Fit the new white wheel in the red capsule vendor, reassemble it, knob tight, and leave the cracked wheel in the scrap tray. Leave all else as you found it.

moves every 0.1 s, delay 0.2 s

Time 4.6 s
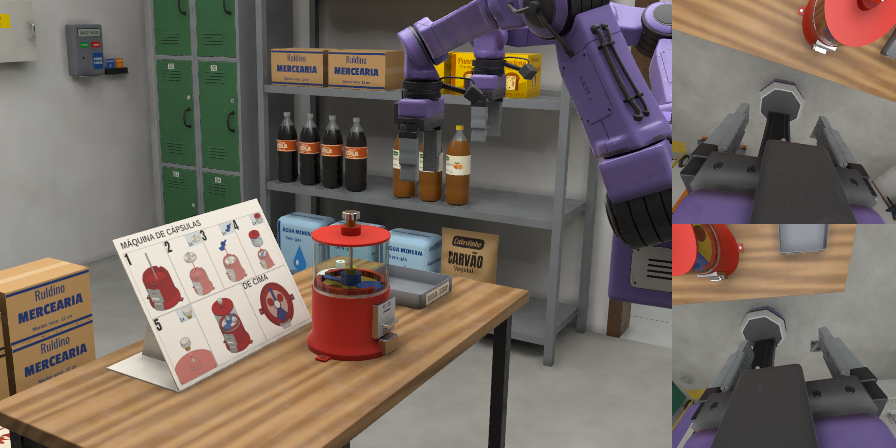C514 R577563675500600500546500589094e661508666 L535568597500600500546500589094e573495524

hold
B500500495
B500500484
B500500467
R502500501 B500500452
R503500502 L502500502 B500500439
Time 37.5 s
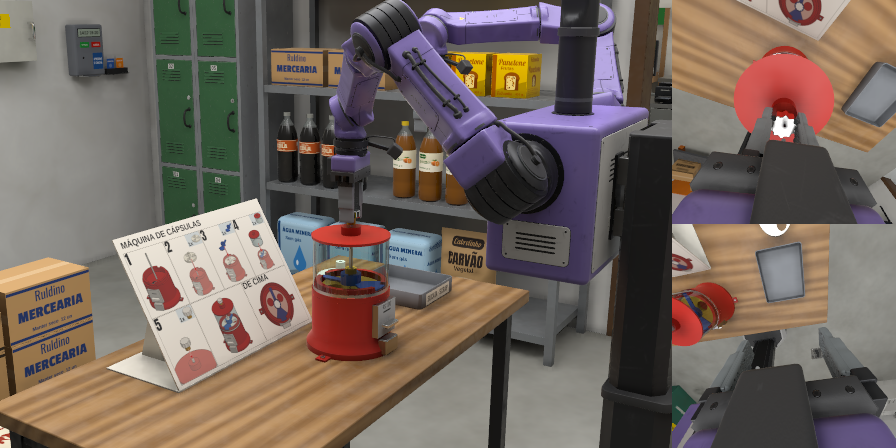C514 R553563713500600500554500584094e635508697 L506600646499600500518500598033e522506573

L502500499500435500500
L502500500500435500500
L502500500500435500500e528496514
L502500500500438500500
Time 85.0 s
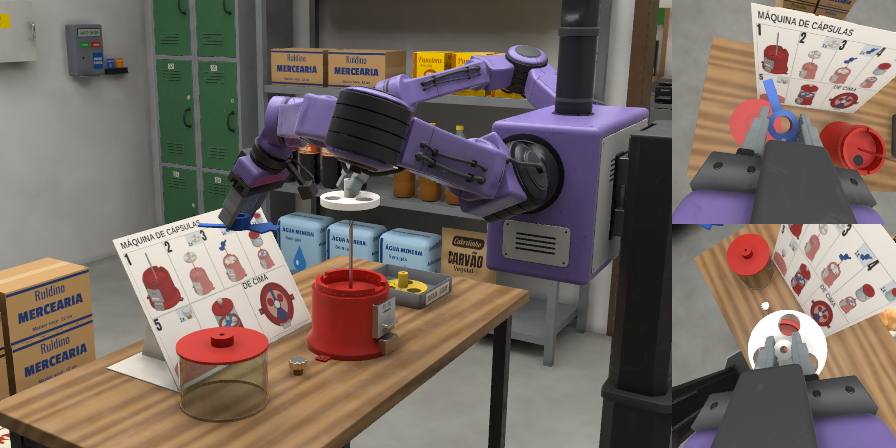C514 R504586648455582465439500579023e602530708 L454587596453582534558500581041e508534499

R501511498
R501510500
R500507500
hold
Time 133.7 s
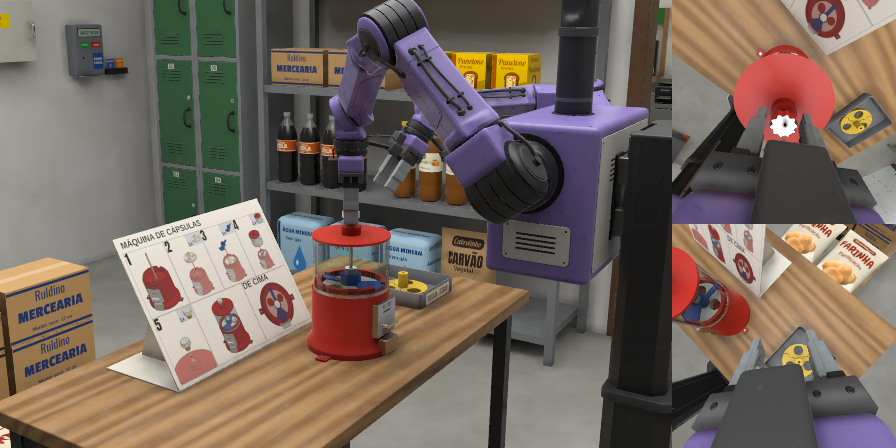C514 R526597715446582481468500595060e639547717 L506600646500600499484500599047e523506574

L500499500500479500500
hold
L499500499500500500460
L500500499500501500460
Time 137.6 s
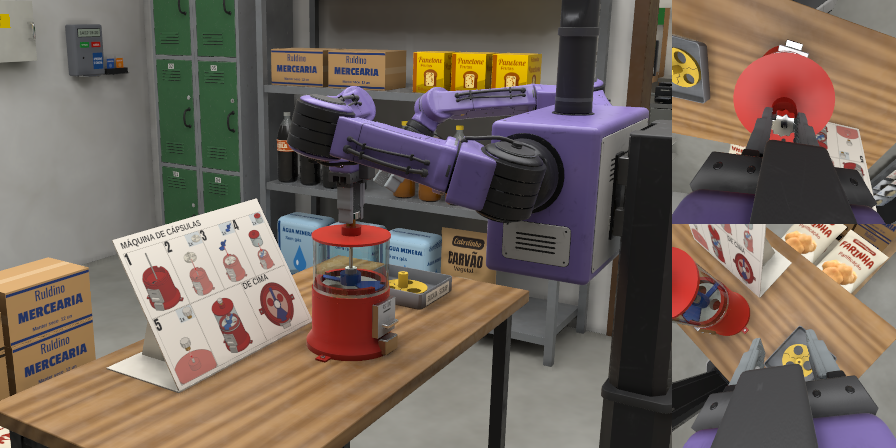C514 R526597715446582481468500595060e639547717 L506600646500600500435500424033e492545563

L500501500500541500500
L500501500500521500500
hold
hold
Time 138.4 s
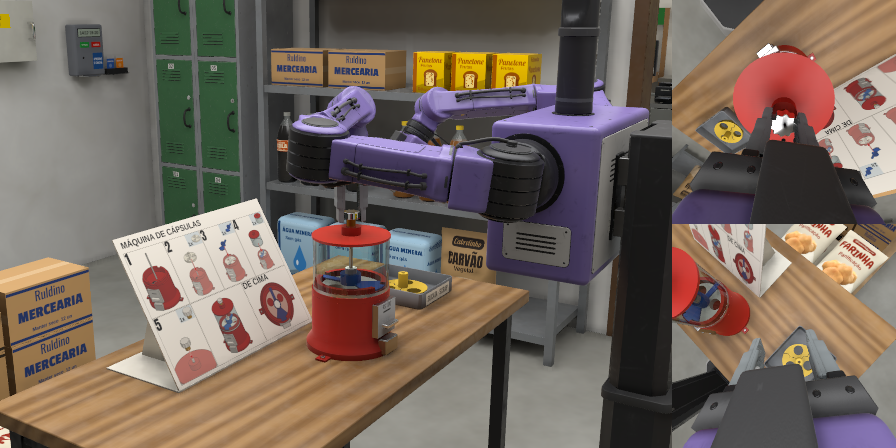C514 R526597715445582481468500595060e639547717 L506600646500600500402500479034e491551564

hold
L500500499500496500500
L500500499500478500500
L500500500500458500500e502485500
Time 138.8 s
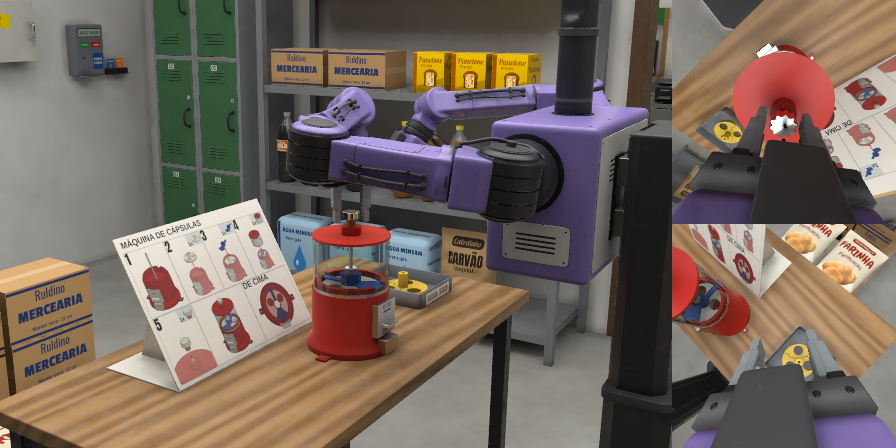C514 R526597715446582481468500595060e639547717 L506600646500600500402500479047e491552564

L500499500500443500500
L501499500500439500500e504479500
L500499500500438500500
L500500500500438500500e505480500
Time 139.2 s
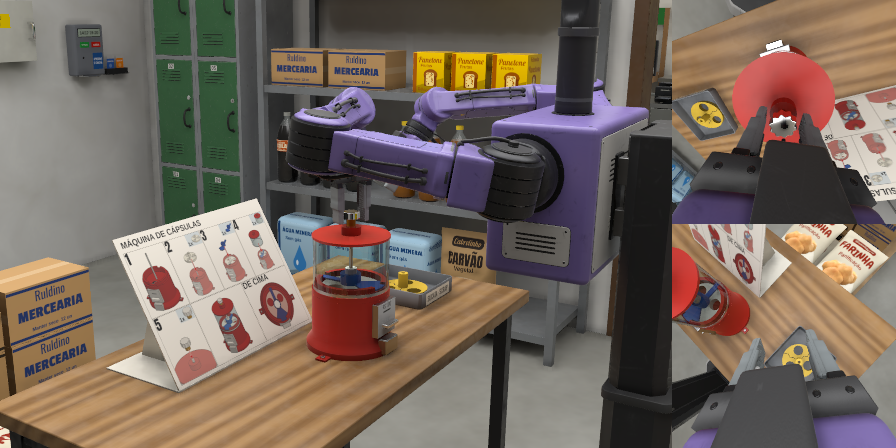C514 R526597715446582481468500595060e639547717 L506600646500600500425500434047e492545563

L500500500500437500500
L500500500500437500500e507479501
L500499500500437500500
L500499500500438500500e509478502
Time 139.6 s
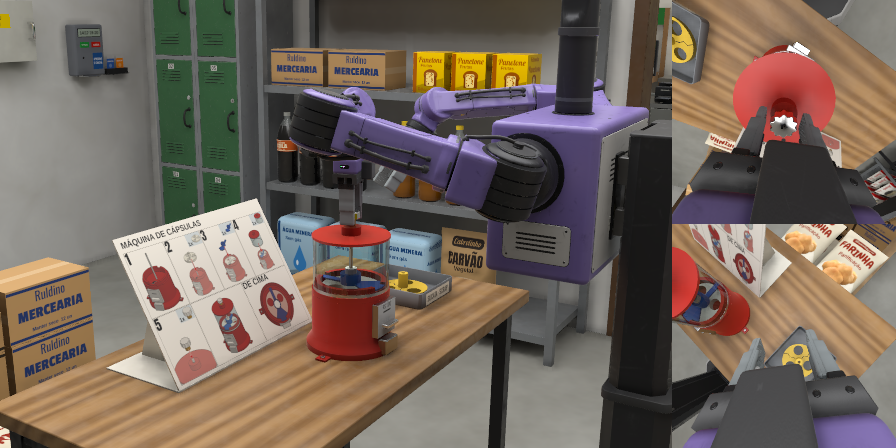C514 R526597715446582481468500595060e639547717 L506601646500600500482500402047e494539563

L500499500500438500500
L500500499500438500500e511478503
L500500499500437500500
L500500500500437500500e514478504
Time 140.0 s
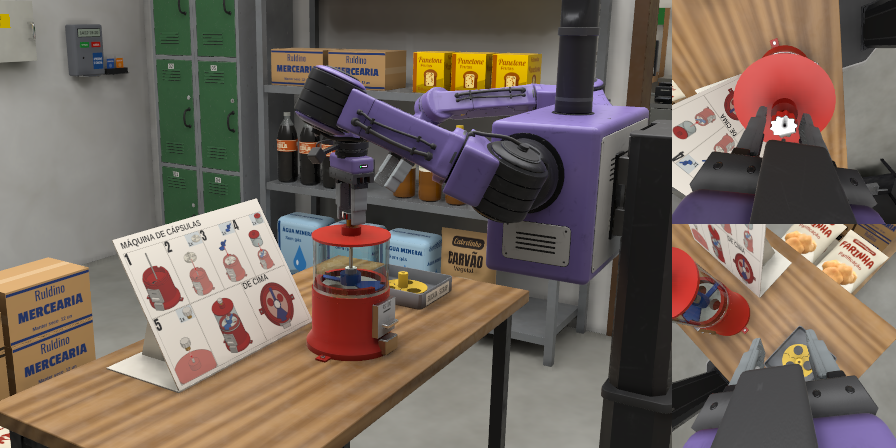C514 R526597715446582481468500595060e639547717 L506600646500600500556500417047e497531564

L500499500500438500500
L500499500500438500500e516479506
L500499500500438500500
L500500500500437500500
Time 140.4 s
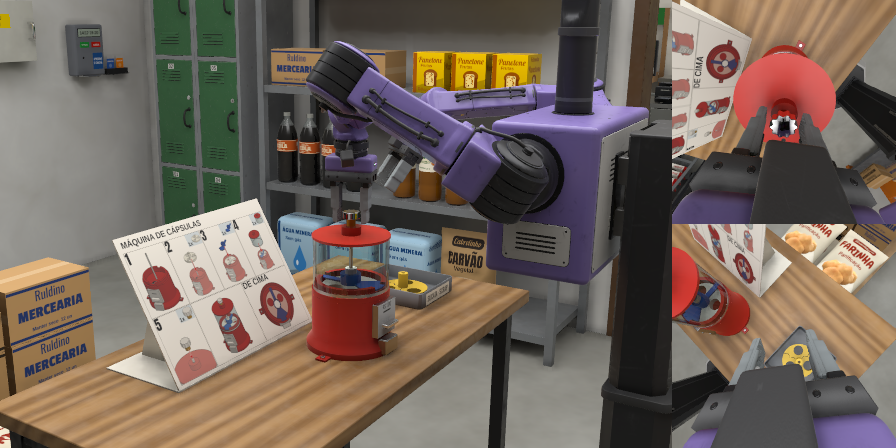C514 R526597715446582481468500595060e639547717 L506601646500600500598500480047e502523565

L500500500500438500500e520480508
L500500500500438500500
L500499500500438500500
L500499500500437500500e524482510
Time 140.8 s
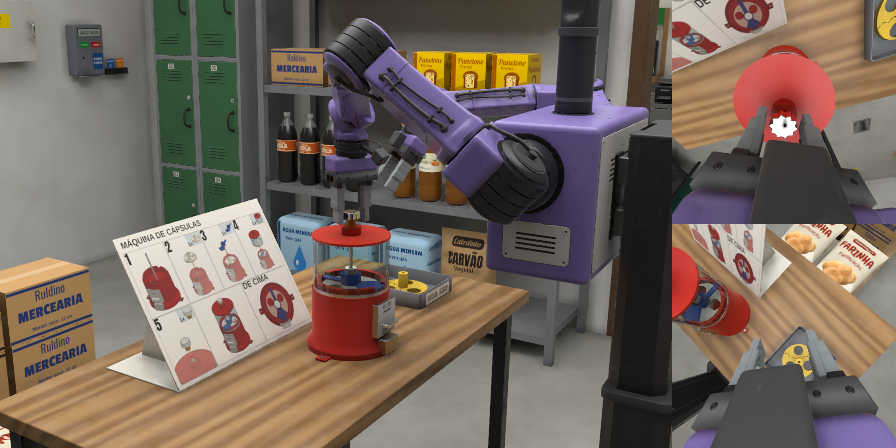C514 R526597715446582481468500595060e639547717 L506601646500600500584500554047e509515568

L500499500501437500500
L500500499501438500500
L500500499500438500500e527487512
L500500500500441500500
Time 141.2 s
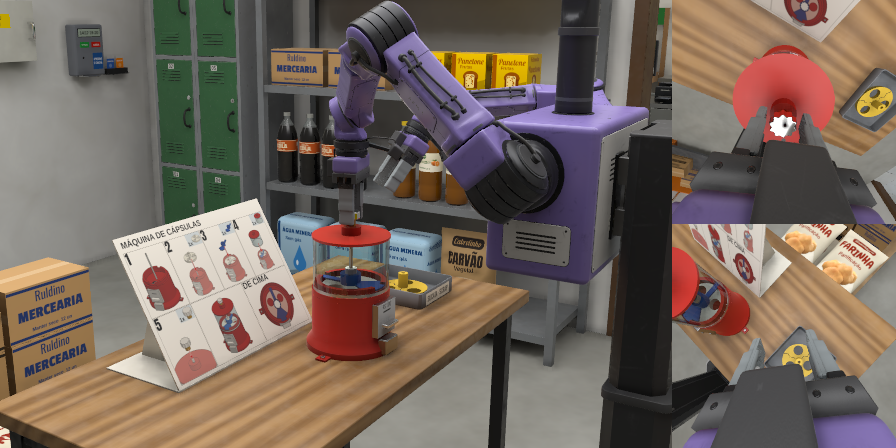C514 R526597715446582481468500595060e639547717 L506600646500600500522500598047e518508572

L500499500500459500500
hold
L500500499500495500500
L500500500500500500460
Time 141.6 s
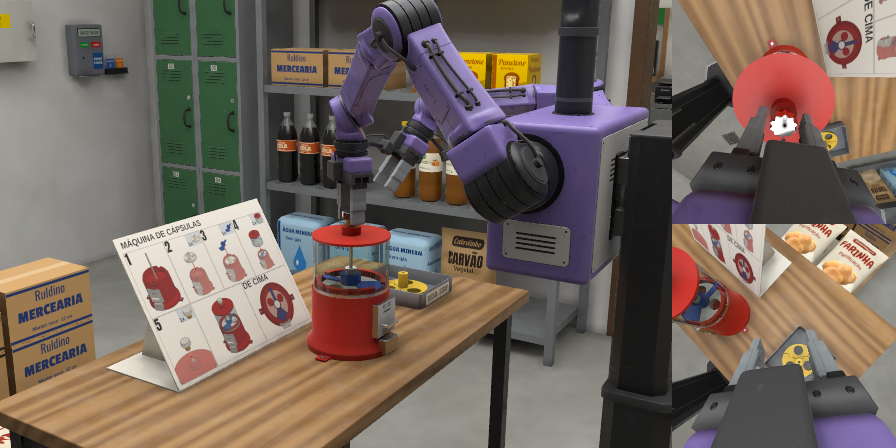C514 R526597715446582481468500595060e639547717 L506600646500600500454500589047e527504576

L500500500500500500460
L500500500500500500460
L500500500500500500490
L500500500500500500490
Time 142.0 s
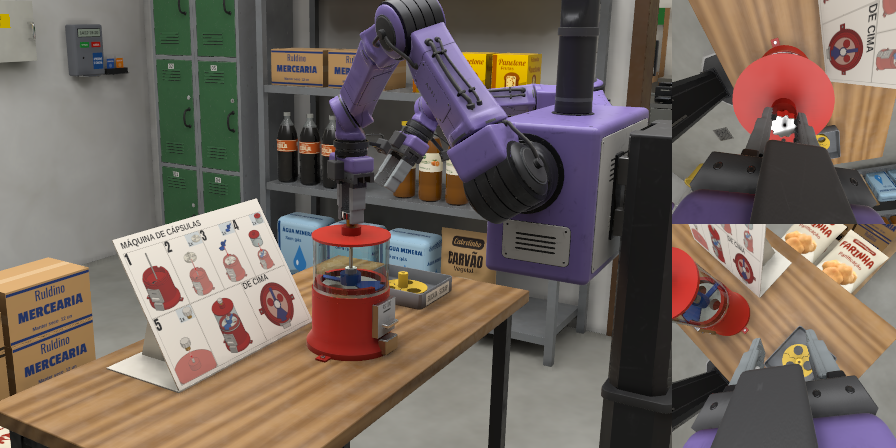C514 R526597715446582481468500595060e639547717 L506600646500600500450500586033e528504576

L500500500500500500490
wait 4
L500500500500522500500
L500500500500543500500e479508490
L500500500500559500500
L500500500500562500500
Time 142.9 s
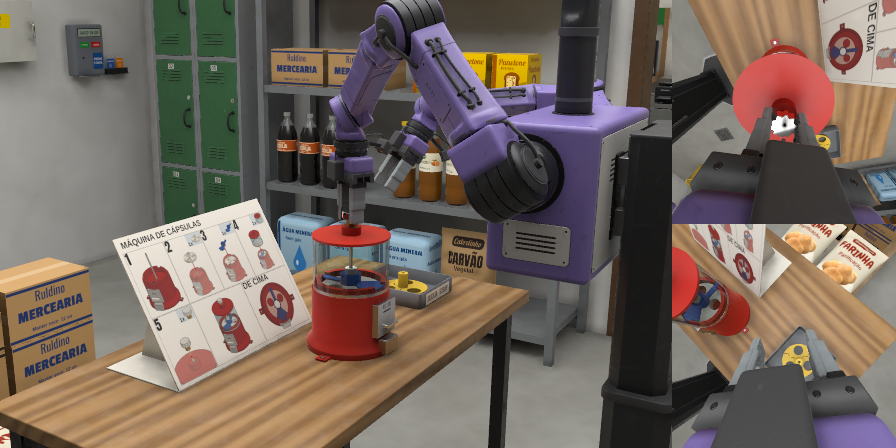C514 R526597715446582481468500595060e639547717 L506600646500600500462500592033e525505575

L500500500500563500500e471516487
L500500500500562499500
L500500500500562499500
L500500500500562499500e475521490
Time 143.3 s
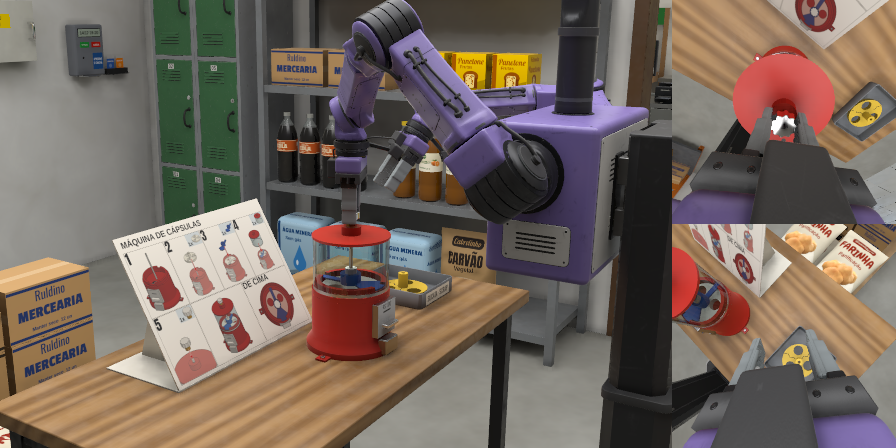C514 R526597715446582481468500595060e639547717 L506600646499600500527500596033e517509572

L500500500500563500500
L500500500500563500500e477523491
L500500500500562500500
L500500499500562500500e481524493
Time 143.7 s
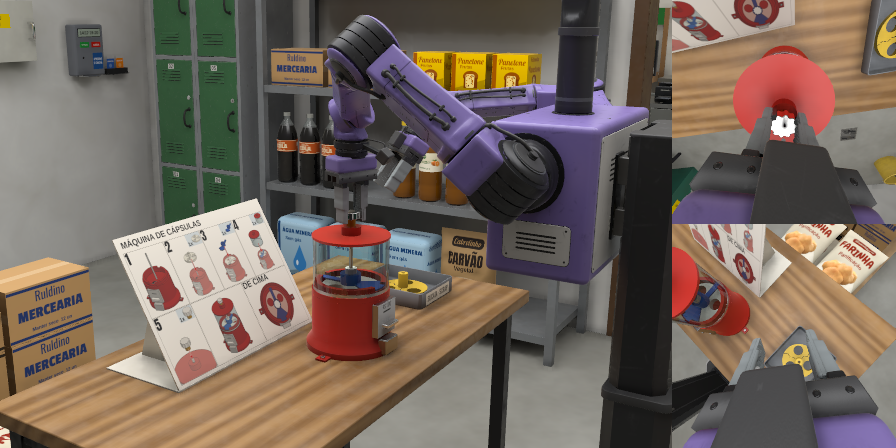C514 R526597715446582481468500595060e639547717 L506600646500600500591500541033e506517567

L500500499500562500500
L500500499499563500500e484525495
L500500499499562500500
L500500500500562500500
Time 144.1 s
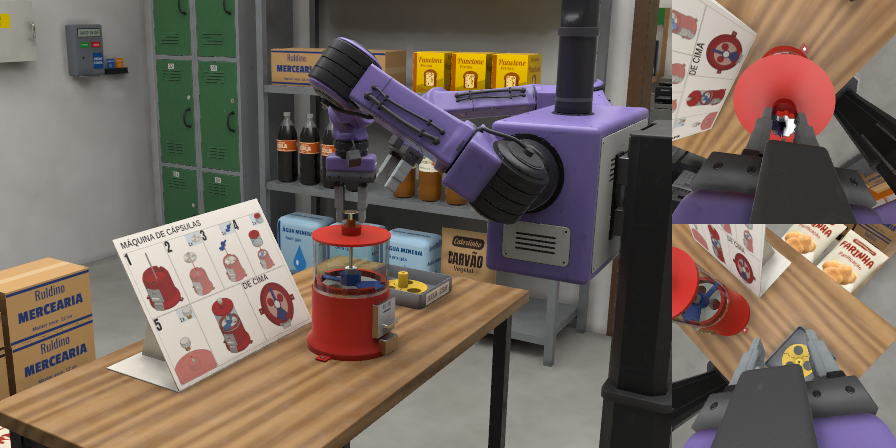C514 R526597715446582481468500595060e639547717 L506601646500600501597500476033e502523565

L500500500500562500500e488524498
L500500500500563500500
L500500500500563500500
L500500500500563500500e491525499
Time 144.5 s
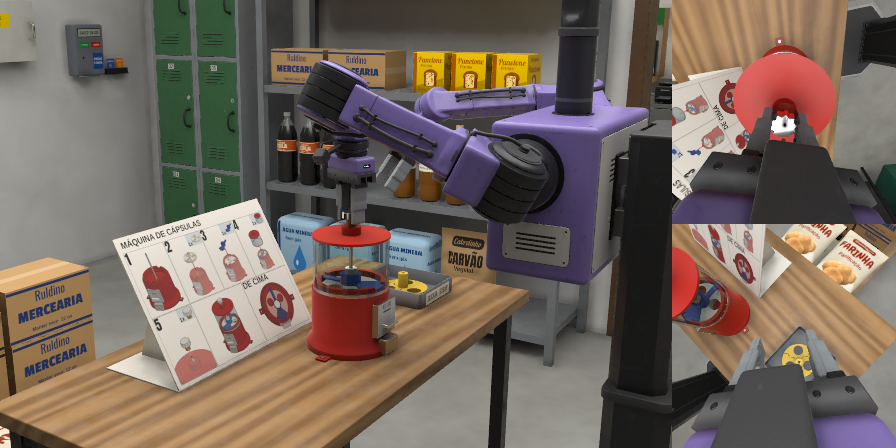C514 R526597715445582481468500595060e639547717 L506601646500600500553500415033e497532564

L500500500500562500500
L500500500500562500500
L500500500500562500500e495522502
L500500500500563500500
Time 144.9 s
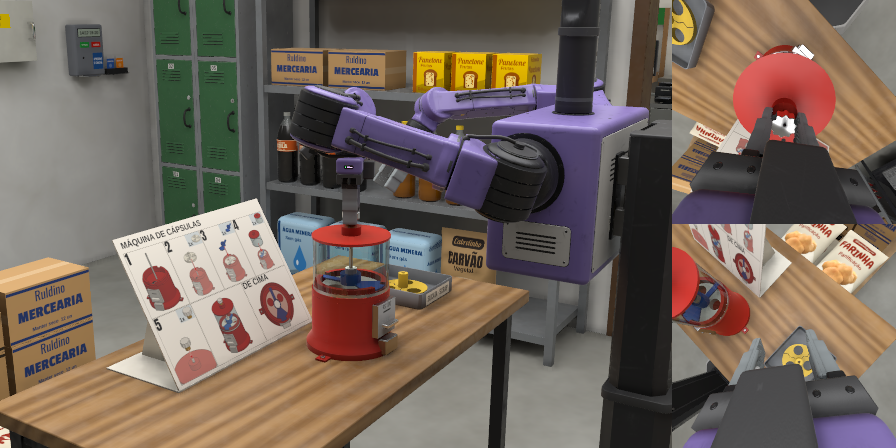C514 R526597715446582481468500595060e639547717 L506601646500600500469500405033e493542563

L500500500500563500500e496524502
L500500500500563500500
L500500500500562500500e498524504
L500500500500561500500
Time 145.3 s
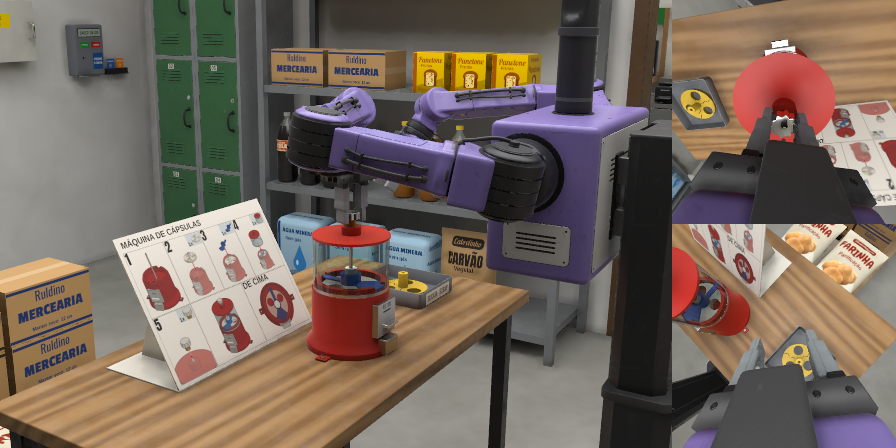C514 R526597715446582481468500595060e639547717 L506601646500600500416500446033e492548563

L500500500500557500500
Re501500500 L500500500500550500500e500519503
L500500500500541500500
L500500500500533500500
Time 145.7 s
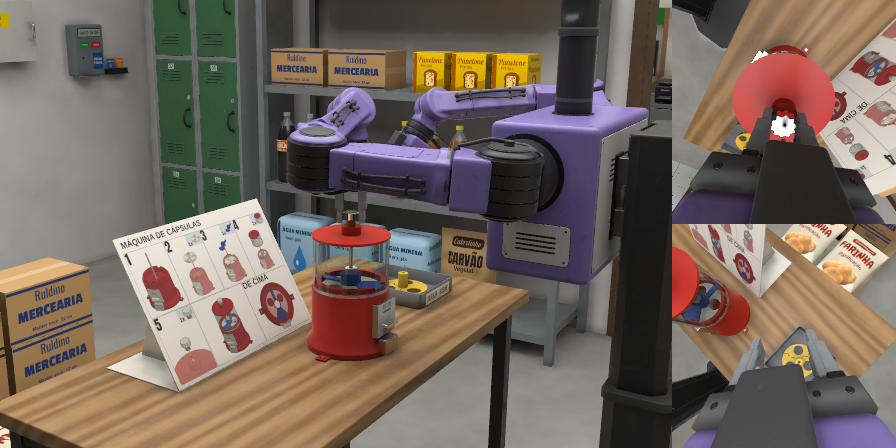C514 R526597715446582481468500595060e639547717 L506601646500600500403500525033e491557564

L500500500500527500500
L500500500500521500500
L500500500500513500500
L500500500500507500500
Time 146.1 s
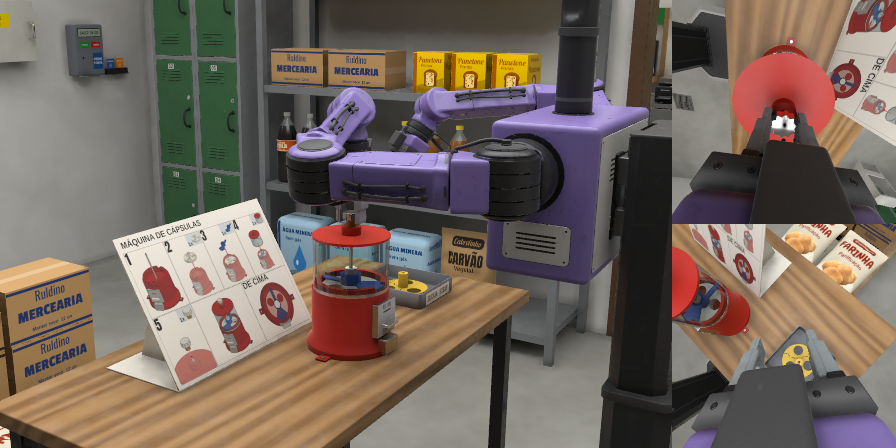C514 R526597715445582481468500595060e639547717 L506601646500600500418500558033e491560565

hold
hold
hold
L500500500500502500527
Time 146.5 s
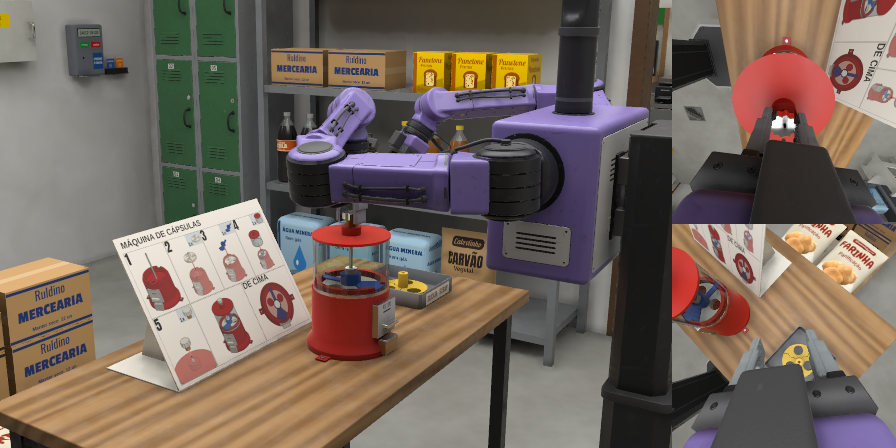C514 R526597715446582481468500595060e639547717 L506601646500600500425500566033e491561565

hold
hold
hold
L500494499500499500500
L500483499500496500500e501491501
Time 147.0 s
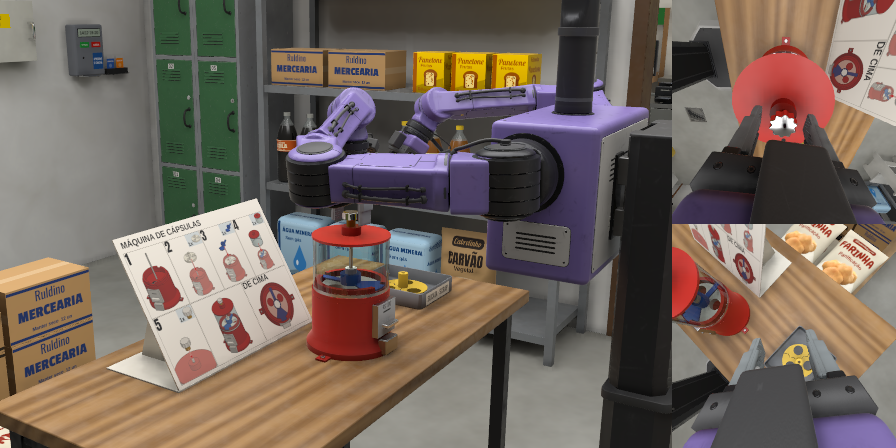C514 R526597715446582481468500595060e639547717 L506601646500600500426500567060e491561565

L502468498500492500500
L507455496500488500500
L518451490500486500500
L531458482500485500500
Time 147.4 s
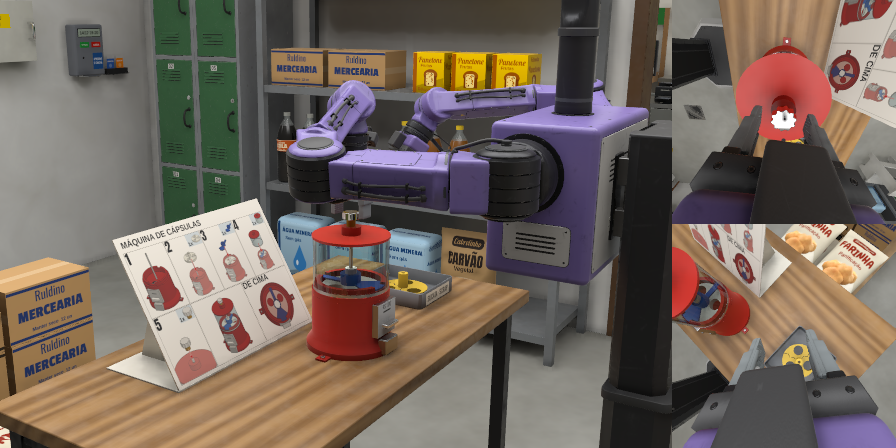C514 R526597715446582481468500595060e639547717 L506594646500600500422500562060e491555565

L541469476500485500500e503465486
L546477473500485500500e503471486
L541484476499488499500
L530490482499492499500
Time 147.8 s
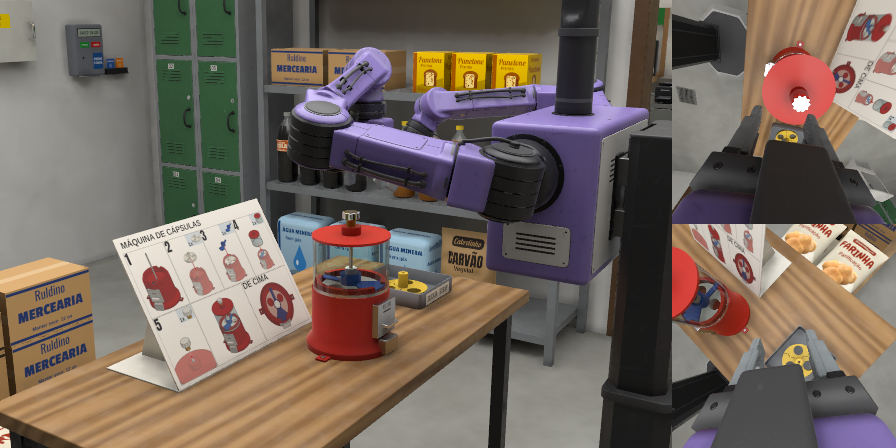C514 R526597715446582481468500595060e639547717 L517579640499600501412499547060e492541561

L518495489499495499500
hold
hold
hold
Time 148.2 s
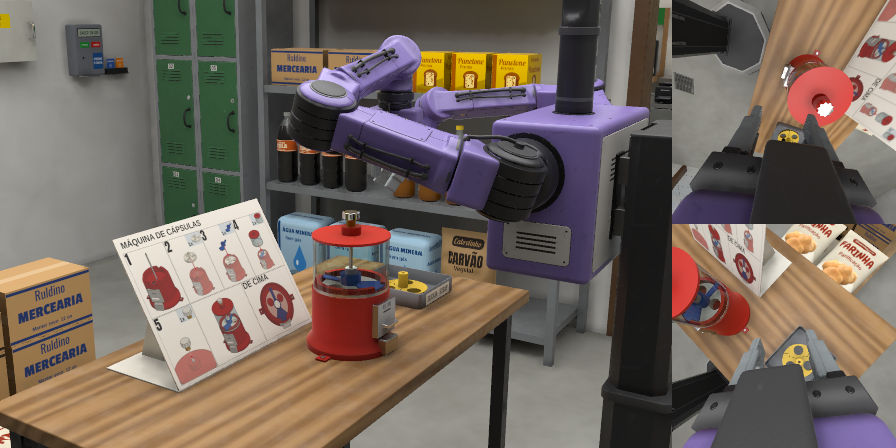C514 R526597715446582481468500595060e639547717 L527576634500600500408499538060e493537559

hold
hold
hold
hold
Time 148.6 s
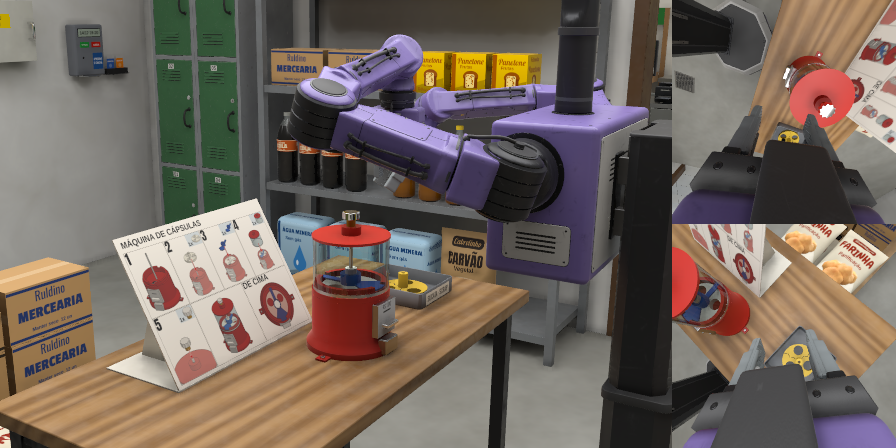C514 R526597715446582481468500595060e639547717 L527576633500600500407500537060e493536558

hold
hold
hold
hold
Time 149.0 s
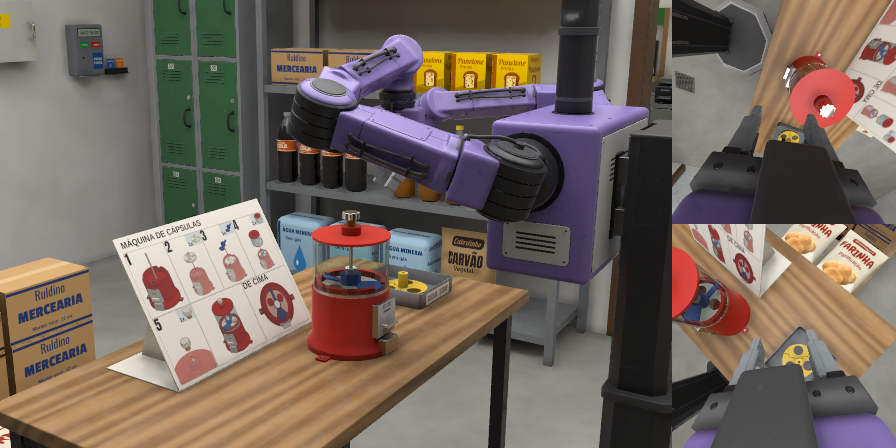C514 R526597715446582481468500595060e639547717 L527576633500600500407500537060e493537558

done
